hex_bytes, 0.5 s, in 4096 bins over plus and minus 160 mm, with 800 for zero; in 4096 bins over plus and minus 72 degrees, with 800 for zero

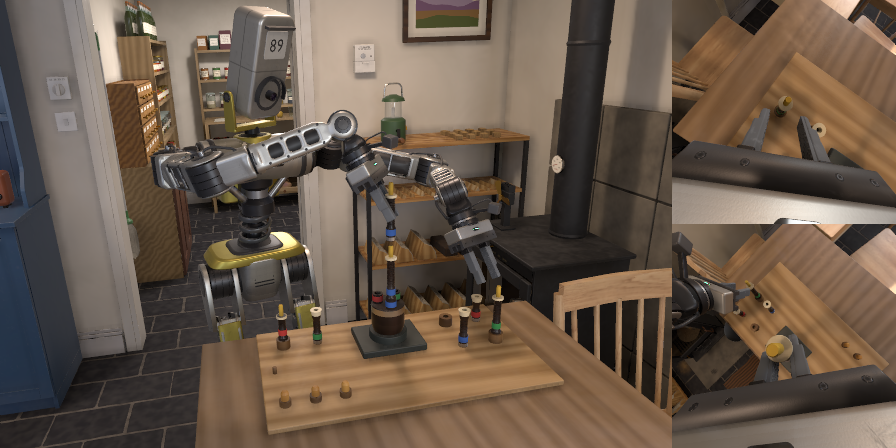R 104 326 1045, 47 87 -18, -35 0 -94, 15. L 327 495 1089, 32 83 -46, -82 0 -57, 40. Base. Camera 658, -1 31 95, 100 4 0

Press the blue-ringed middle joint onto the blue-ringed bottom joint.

79F7F7889800800800FFF800800800800800800A39800800800
